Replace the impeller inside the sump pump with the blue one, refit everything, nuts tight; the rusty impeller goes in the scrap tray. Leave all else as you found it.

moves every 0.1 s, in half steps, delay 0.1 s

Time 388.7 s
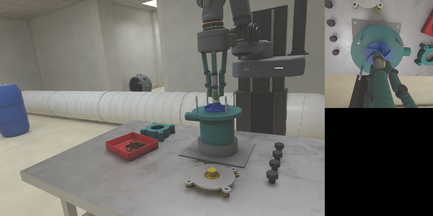C514 R541534423500600500401500484027e569423459

R500502500502618501500
R500502500502618501500
R500502500502618501500
R500502500502618501500
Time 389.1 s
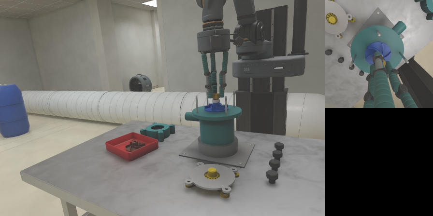C514 R541534423500600500426500568027e571423457

R501502498502618501500
R501502498502618501500
R501500498500618500500
R501500498500618500500
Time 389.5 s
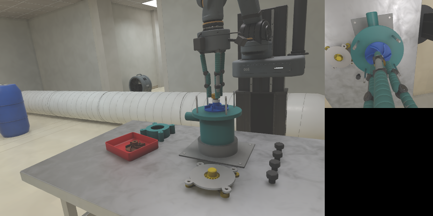C514 R541534423500600500507500600027e574423455

R501500498502620501500
R501500498502620501500
R501500498500618500500
R501500498500618500500
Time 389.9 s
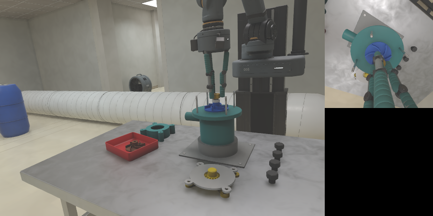C514 R541534423500600500583500556027e576424454

R501500498502618501500
R501500498502616501500
R501500498500612500500
R501500498500598500500
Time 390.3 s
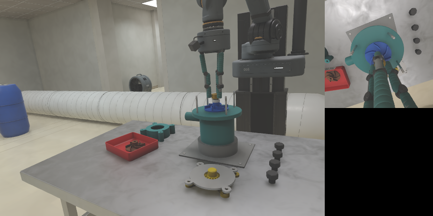C514 R541534423500600500596500472027e578425453

R501500498503560499500
hold
R501500498500502500500
hold
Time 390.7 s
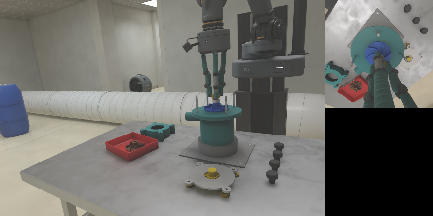C514 R541534423500600500579500439027e579426452

hold
R501500498500492500510
R500500500500478500508
R500500500500440500500
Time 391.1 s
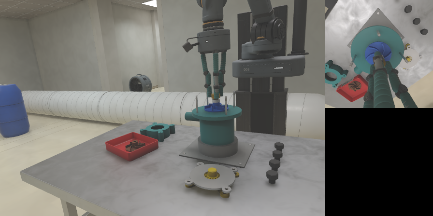C514 R541534423500600500582500443029e579426452

R500500500498402499500
R500500500498386499500
R499500502500382500500
R500500500500380500500
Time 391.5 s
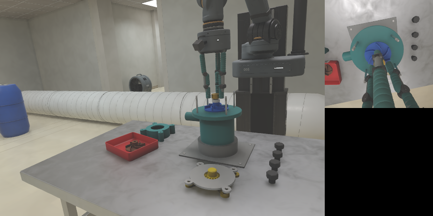C514 R541534423500600500597500523035e577425453

R500500500499382497500
R500500500499382497500
R499500502498382499500
R500500500498382499500
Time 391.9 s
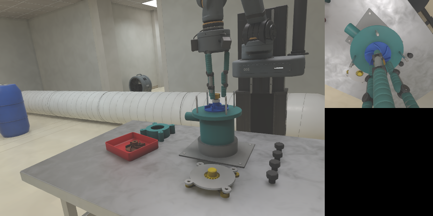C514 R542534423500600500553500585035e575424454

R500498500500382500500
R500500500500382500500
R500500500499382497500
R498500499499382497500
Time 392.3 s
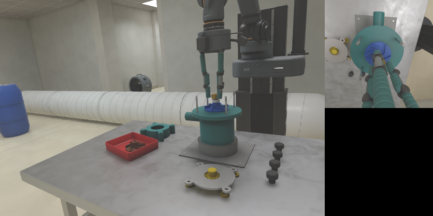C514 R542534423500600500466499594035e574423455

R498500499498382499500
R500500500498382499500
R500500500500382500500
R499500502501382498500
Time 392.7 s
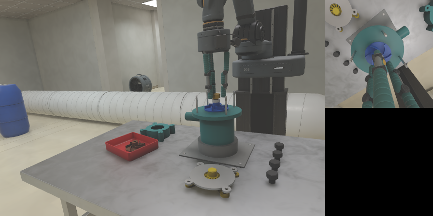C514 R541534423500600500405500533035e571423457

R499500502501382498500
R500500500498382499500
R500500500498382499500
R500498500501382498500
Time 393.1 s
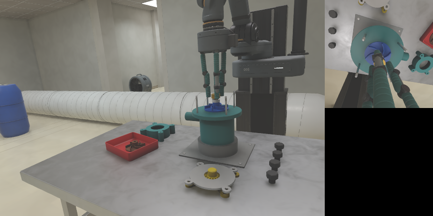C514 R541534423500600500415500447035e569423459

R500500500501380498500
R500500500498382499500
R500500500498392499500
R500500500500432500500
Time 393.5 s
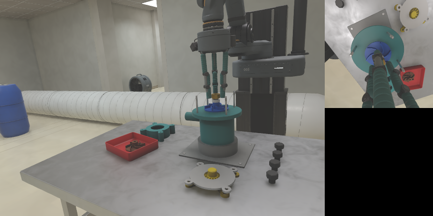C514 R542534423500600500488500401035e566423461

hold
hold
hold
R500500500500508500483
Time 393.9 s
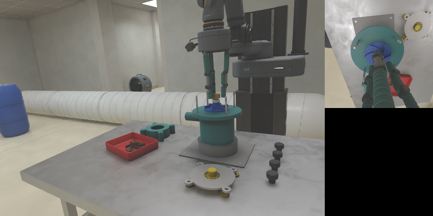C514 R542534423500600500508500400035e566423462

R500500500500520500500
R500500500500558500500
R500500500500598500500
R500500500500616500500
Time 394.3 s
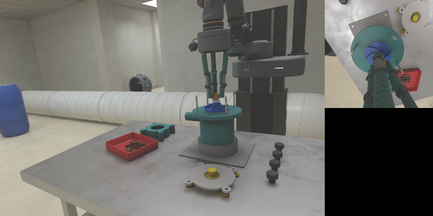C514 R542534423500600500477500403028e566423461

R500500500500618500500
R500500500500620500500
R500500500502618501500
R500500500502618501500
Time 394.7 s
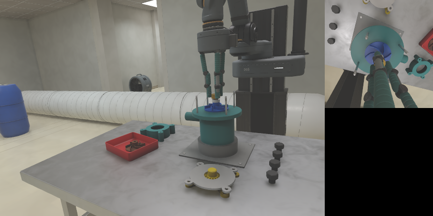C514 R541534423500600500409500457027e568423460

R500500500500620500500
R500500500502618501500
R500500500502618501500
R500500500502620501500
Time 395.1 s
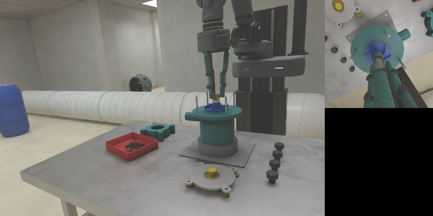C514 R541534423500600500410500544027e570423458

R500500500502620501500
R500500500502618501500
R500500500502618501500
R500500500502618501500
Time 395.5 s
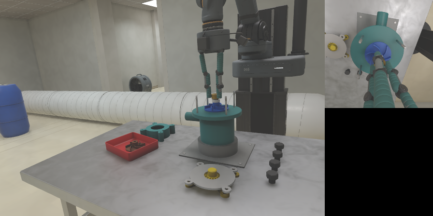C514 R541534423500600500479500598027e572423456

R500500500502620501500
R500500500502620501500
R500500500502618501500
R500500500502618501500
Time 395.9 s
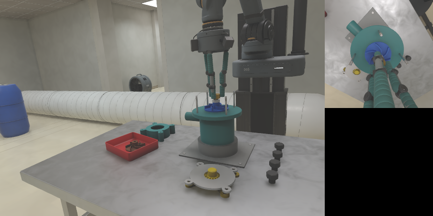C514 R541534423500600500563500577027e574424455

R500500500502618501500
R500500500502620501500
R500500500503616499500
R500500500503604499500
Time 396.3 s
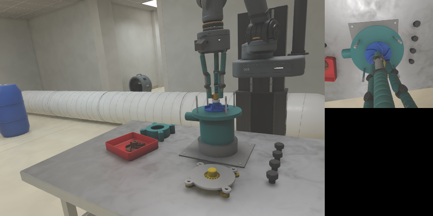C514 R541534423500600499600500499027e577424453

R500500500502584501500
R500500500502550501500
hold
hold
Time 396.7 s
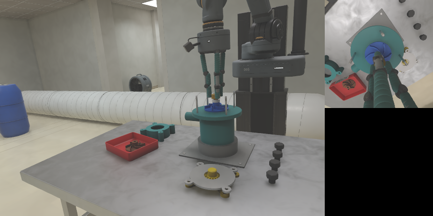C514 R541534423500600500586500450027e578425452

hold
R500500500500492500510
R500500500500480500508
R500500500500442500500
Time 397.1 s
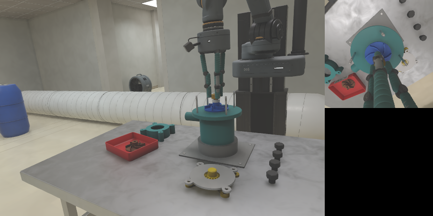C514 R541534423500600500589500454029e578425453

R500500500500402500500
R500500500500384500500
R500500500501380498500
R500500500501382498500
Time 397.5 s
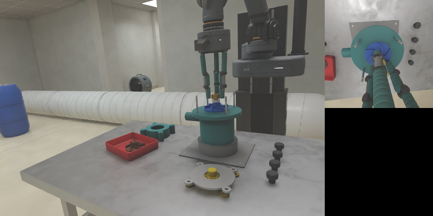C514 R541534423500600500597500524035e577424453

R500500500498382499500
R500500500498382499500
R500500500498382499500
R500500500498382499500
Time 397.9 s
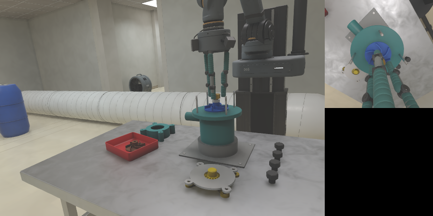C514 R541534423500600500542500591035e575424454

R499500502501382498500
R499500502501382498500
R500500500498382499500
R500500500498382499500
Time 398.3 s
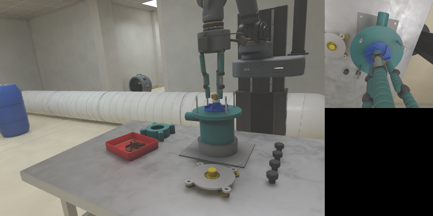C514 R541534423500600501455499589035e572423456

R500500500499382497500
R500500500501382498500
R498500499498382499500
R500500500498382499500
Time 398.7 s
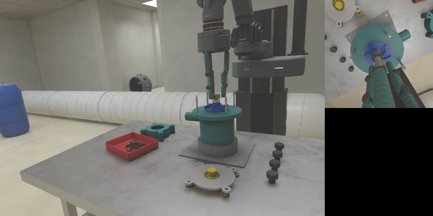C514 R541534423500600500402500520035e570423458

R500500500501382498500
R500500500501382498500
R500500500498380499500
R500500500498382499500
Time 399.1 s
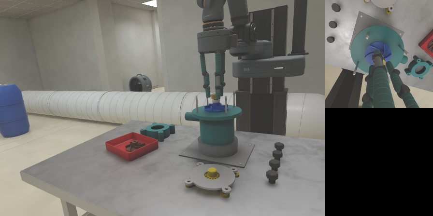C514 R541534423500600501423500436035e568423459

R500500500498382499500
R500500500501386498500
R498500499500396500500
R500500500500434500500
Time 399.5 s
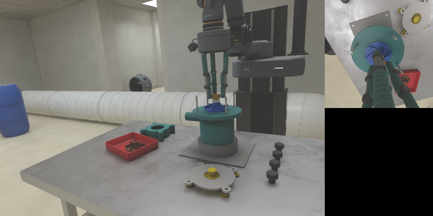C514 R541534423500600500499500400035e566423461

hold
R500500500
hold
R500500500500502500483
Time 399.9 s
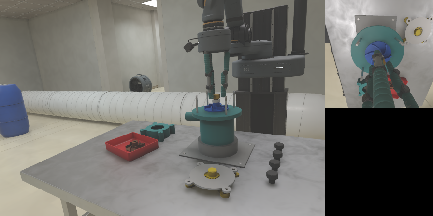C514 R541534423500600500519501402035e565424462

R500500500500506500500
R500500500500520500500
R500500500500560500500
R500500500500598500500
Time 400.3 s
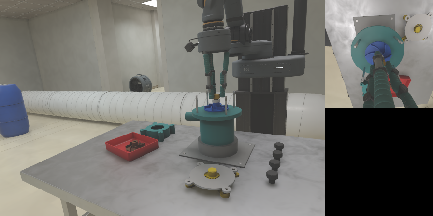C514 R542534423500600500506500400029e565424462

R500500500500616500500
R500500500500618500500
R500500500502618501500
R500500500502618501500e516498486
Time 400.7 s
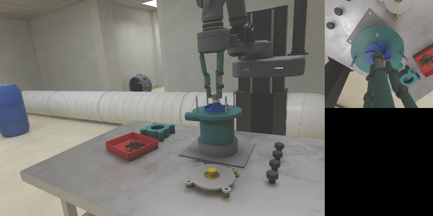C514 R541534423500600500428500430028e567423461

R500500500502618501500
R500500500502618501500
R500500500500618500500
R500500500502618501500
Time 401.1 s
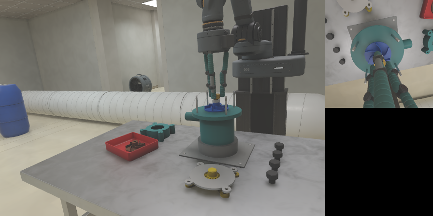C514 R541534423500600500401500513028e570423458

R500500500502618501500
R500500500500620500500
R500500500502618501500
R500500500502618501500
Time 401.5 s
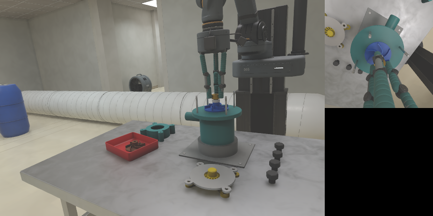C514 R541534423500600500448500586028e572423456

R500500500502618501500
R500500500501618503500
R502500501501620503500
R502500501502618501500
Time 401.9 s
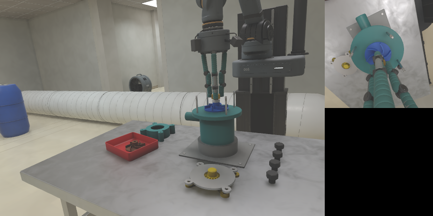C514 R541534423500600500534500594028e574424455

R502500501502618501500
R500500500502618501500
R500500500502620501500
R500500500502616501500
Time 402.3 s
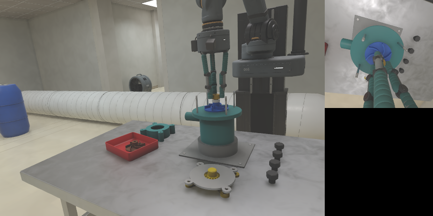C514 R541534423500600500595500531028e576424453

R500500500502602501500
R501500498502584501500
R501500498502550501500
hold
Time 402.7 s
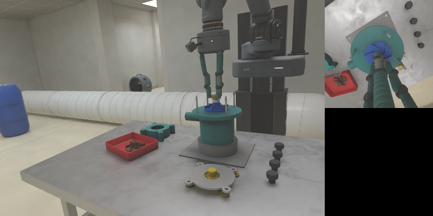C514 R541535423500600500593500463028e578425452

hold
R500500500500500500500
hold
R500500500500498500510
R500500500500494500507
R502500501500480500500
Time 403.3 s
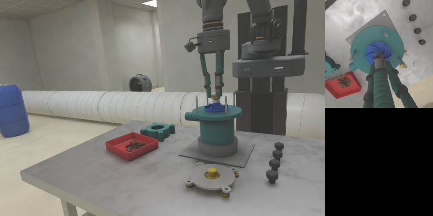C514 R541535423500600500592500460028e578425452

R502500501500440500500
R500500500500402500500
R498500499500386500500
R498500499500382500500
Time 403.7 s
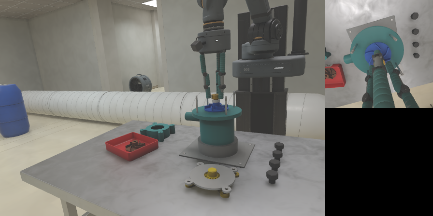C514 R542534423500600500600500502035e578425453

R500500500499380497500
R500500500499382497500
R499500502498384499500
R500500500498382499500
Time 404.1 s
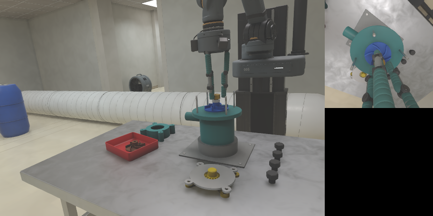C514 R541535423500600500561500579035e575424454

R500500500498380499500
R500500500500380500500
R500500500500382500500
R500500500499384497500
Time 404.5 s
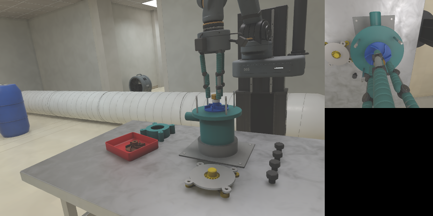C514 R541535423499600500476500597035e573423455

R500500500499382497500
R500500500498382499500
R500500500500382500500
R500500500501382498500
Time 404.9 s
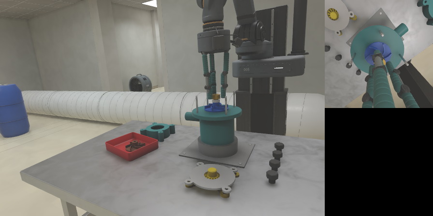C514 R541535423500600500409500542035e571423457

R498500499501382498500
R497500501498382499500
R499500502498382499500
R502500501499382497500
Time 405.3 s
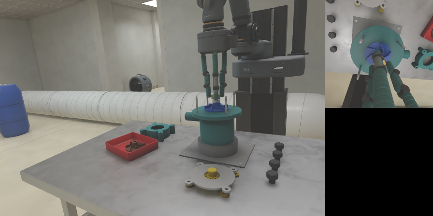C514 R541535423500600500411500455035e568423459

R501500498501382498500
R498500499500384500500
R500500500498396499500
R500500500498418499500
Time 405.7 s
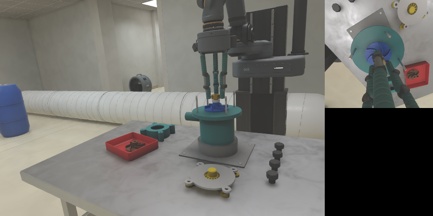C514 R541535423500600501479501402035e566423461

R500500500500452500500
hold
hold
hold
